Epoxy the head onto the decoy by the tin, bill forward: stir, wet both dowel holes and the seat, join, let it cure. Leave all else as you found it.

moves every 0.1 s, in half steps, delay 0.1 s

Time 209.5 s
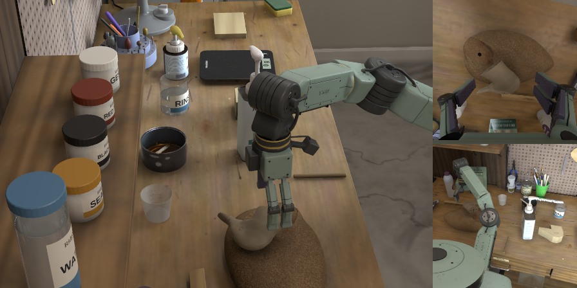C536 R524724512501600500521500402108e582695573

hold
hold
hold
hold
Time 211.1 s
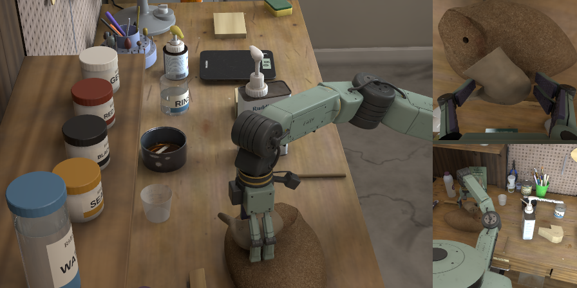C536 R517743511500600500523500403108e578705573

hold
hold
hold
hold
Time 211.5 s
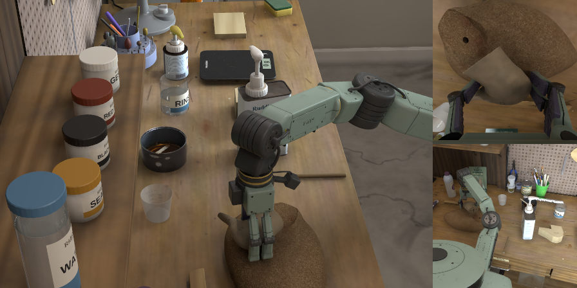C536 R517743511500600500523500403089e578705573

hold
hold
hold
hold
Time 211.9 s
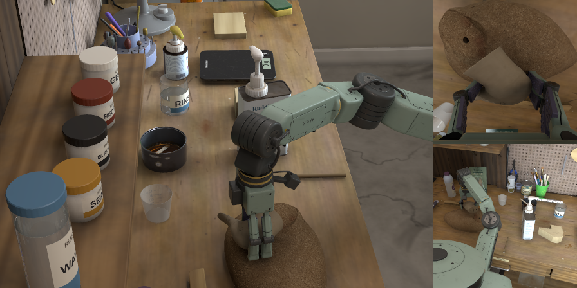C536 R517743511500600500523500403084e578705573

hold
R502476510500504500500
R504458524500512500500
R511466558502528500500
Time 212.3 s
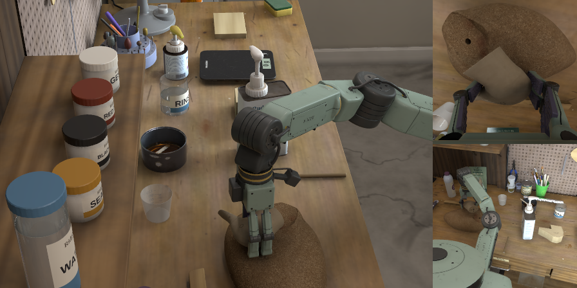C536 R517740512500600500521500402084e579704573

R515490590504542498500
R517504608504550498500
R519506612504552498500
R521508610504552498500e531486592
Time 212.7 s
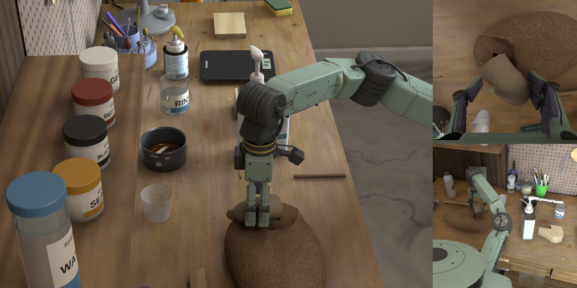C536 R520737531500600503489503401084e581700588

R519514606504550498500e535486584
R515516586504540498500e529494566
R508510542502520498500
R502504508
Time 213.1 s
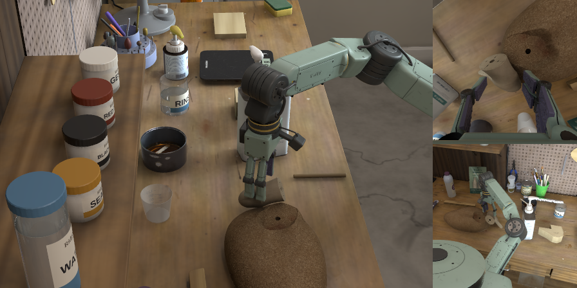C536 R523740551502600505458505409070e588698607

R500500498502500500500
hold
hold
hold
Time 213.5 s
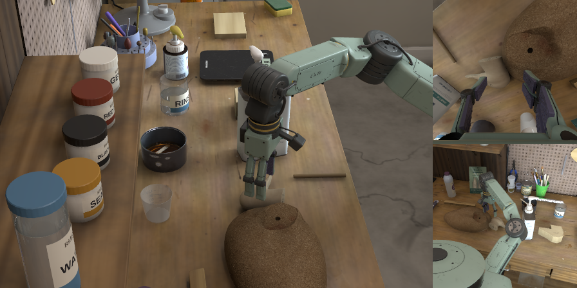C536 R524740551502600505457506410070e588698607

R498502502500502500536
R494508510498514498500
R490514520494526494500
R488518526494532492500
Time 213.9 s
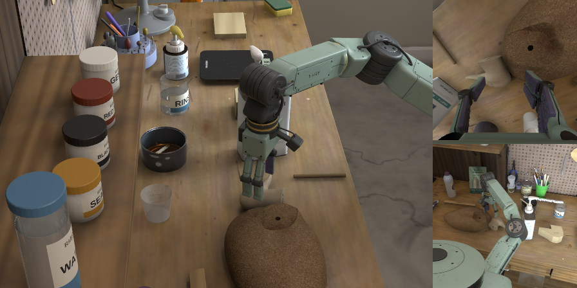C536 R523741553503600504452505413080e588698607

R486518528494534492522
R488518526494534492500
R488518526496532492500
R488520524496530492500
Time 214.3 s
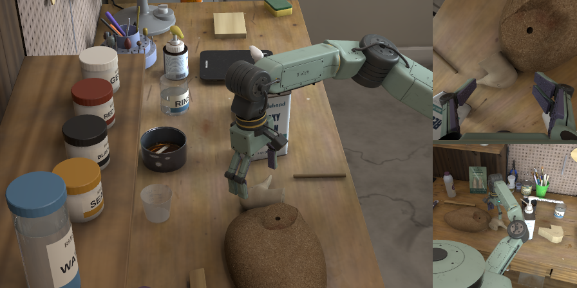C536 R520745558510600498432505427105e587702610

R488522520496528492500
R492526516498522494500
R496532510500516496500
R502538506500510498500
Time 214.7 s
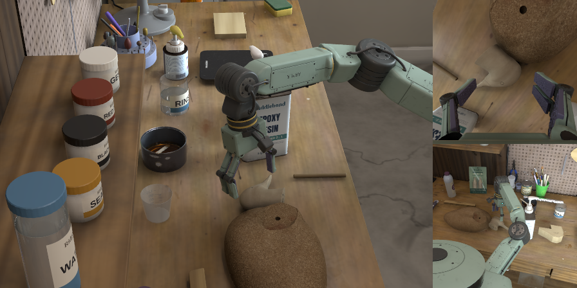C536 R518750562514599494420508441105e587705611

R504542502
R506540498
R506538496
R506532498
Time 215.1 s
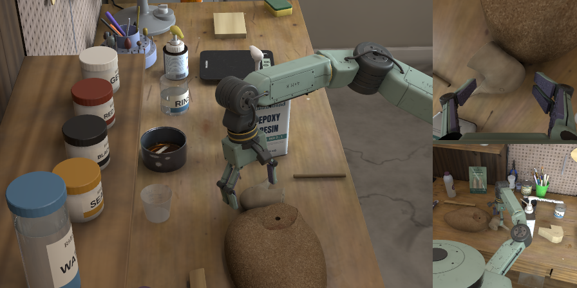C536 R519759563515599493418508444105e587709613

R504522498
R502510500
R500504500
hold
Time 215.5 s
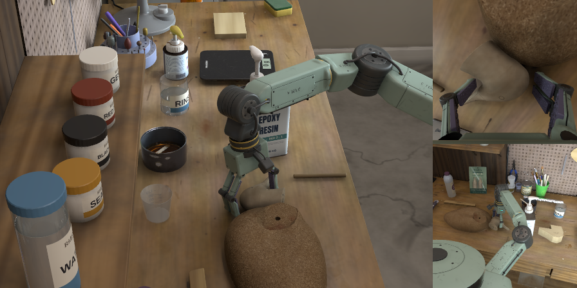C536 R520763562515599493418508443105e587711615

R500500500500502500465
hold
hold
hold
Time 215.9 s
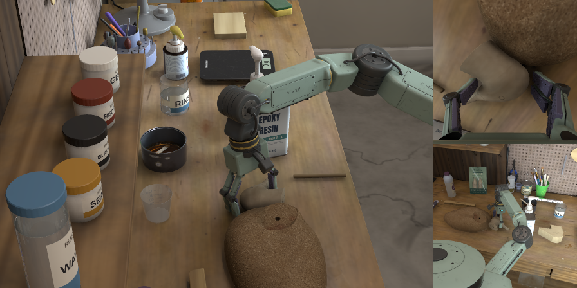C536 R520763562515599493417508444097e587711615

hold
hold
hold
hold
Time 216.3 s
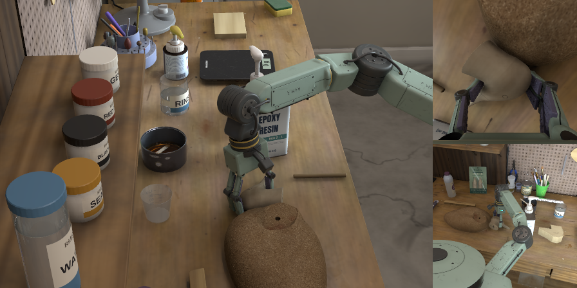C536 R520763563515599493418508444082e587711615

hold
hold
R500490508
R504478520
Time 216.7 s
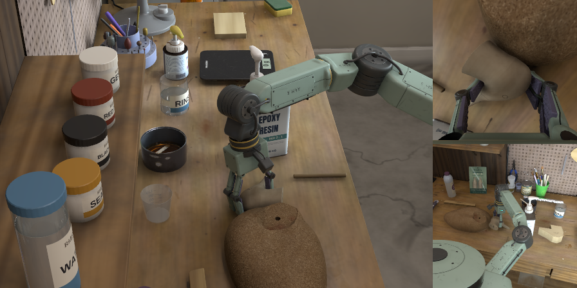C536 R520763563515599493418508444081e587711615

R512480536500502502500
R520490544500504502500
R522500546500506502500
R522502544502506502500
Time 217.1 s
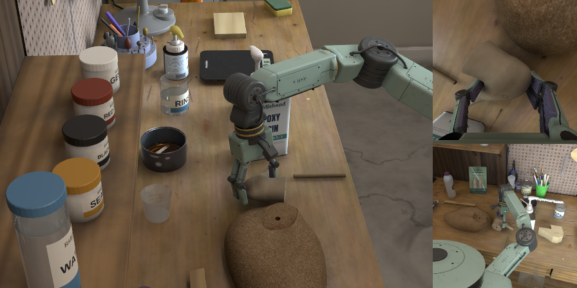C536 R523760570513599493416507446081e591709621

R518506534
R510508520500502500500
R504514510
R502514504500500500523
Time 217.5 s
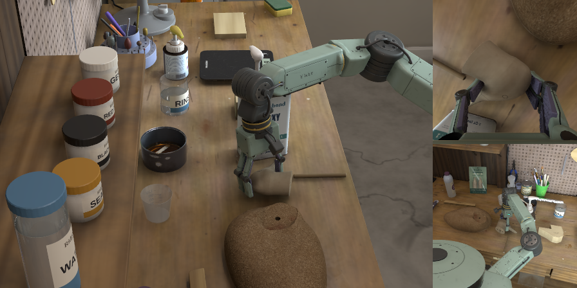C536 R526761576512599493415506448081e595709627

R500510500
hold
R500500500
hold
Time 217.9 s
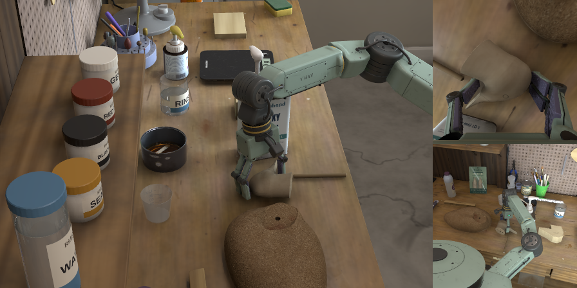C536 R526763577512599493415506448100e596710628

hold
hold
hold
R500466500
R500434500502502500496e506462486
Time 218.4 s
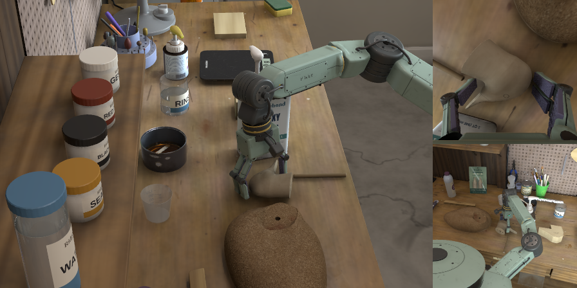C536 R526763577512599493415506448104e596710628

R500422500502512502500
R500434500504524502488
R500446500506538504500
R500452498510548504487
